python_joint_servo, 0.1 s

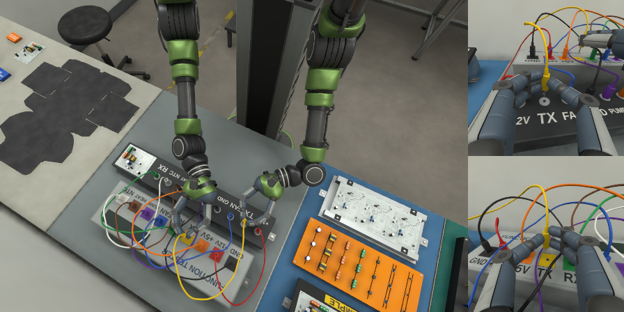R joints -31 6 58 132 -29 -47, 596 81 140, 97 21 -8, 21 -98 5, 5, tips 0 -11 143, 12 12 146, -12 11 146. L joints 24 -12 64 97 -74 -35, 481 202 85, 98 -16 -9, -16 -99 -1, 5, tips 0 10 143, 12 -12 146, -12 -12 147. Torso joints 777. Base. Camera 612 238 796, -37 -21 -91, -47 88 -1
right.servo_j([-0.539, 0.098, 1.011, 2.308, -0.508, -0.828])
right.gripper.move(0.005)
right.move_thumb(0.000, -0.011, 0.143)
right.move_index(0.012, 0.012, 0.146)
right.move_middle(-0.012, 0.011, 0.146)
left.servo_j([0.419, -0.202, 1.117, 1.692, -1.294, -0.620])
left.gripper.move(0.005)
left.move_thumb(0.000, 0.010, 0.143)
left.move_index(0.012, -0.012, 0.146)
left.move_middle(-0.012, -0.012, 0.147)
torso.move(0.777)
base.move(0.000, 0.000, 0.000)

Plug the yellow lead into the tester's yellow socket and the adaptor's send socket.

right.servo_j([-0.537, 0.105, 0.981, 2.311, -0.509, -0.855])
right.gripper.move(0.000)
right.move_thumb(0.000, 0.011, 0.132)
right.move_index(0.012, -0.008, 0.136)
right.move_middle(-0.012, -0.008, 0.137)
left.servo_j([0.412, -0.184, 1.070, 1.712, -1.299, -0.644])
left.gripper.move(0.000)
left.move_thumb(0.000, -0.021, 0.123)
left.move_index(0.012, 0.016, 0.131)
left.move_middle(-0.012, 0.017, 0.131)
